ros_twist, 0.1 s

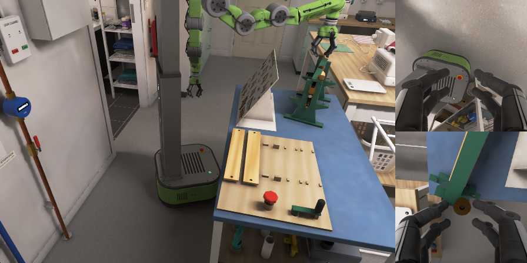R 696 -218 1114, 0 0 -100, -95 30 0, 39, tips 19 -28 146, 18 28 147, -18 27 146, -18 -27 146. L 135 388 604, -6 -20 -98, 98 19 -10, 40, tips 18 28 147, 18 -27 147, -18 -27 147, -18 27 147. Base. Camera -295 -1485 1574, 20 80 -56, 97 -22 3

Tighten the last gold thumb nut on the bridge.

right_twist: {linear: {x: -0.039, y: -0.002, z: 0.000}, angular: {x: 0.00, y: -0.01, z: 2.18}}
right_gripper: {position: 0.039}
right_thumb: {thumb_x: 0.000, thumb_y: 0.000, thumb_z: 0.000}
right_index: {index_x: 0.000, index_y: 0.000, index_z: 0.000}
right_middle: {middle_x: 0.000, middle_y: 0.000, middle_z: 0.000}
right_ring: {ring_x: 0.000, ring_y: 0.000, ring_z: 0.000}
left_twist: {linear: {x: 0.000, y: 0.000, z: 0.000}, angular: {x: 0.00, y: 0.00, z: 0.00}}
left_gripper: {position: 0.040}
left_thumb: {thumb_x: 0.000, thumb_y: 0.000, thumb_z: 0.000}
left_index: {index_x: 0.000, index_y: 0.000, index_z: 0.000}
left_middle: {middle_x: 0.000, middle_y: 0.000, middle_z: 0.000}
left_ring: {ring_x: 0.000, ring_y: 0.000, ring_z: 0.000}
cmd_vel: {linear: {x: 0.000, y: 0.000}, angular: {z: 0.00}}
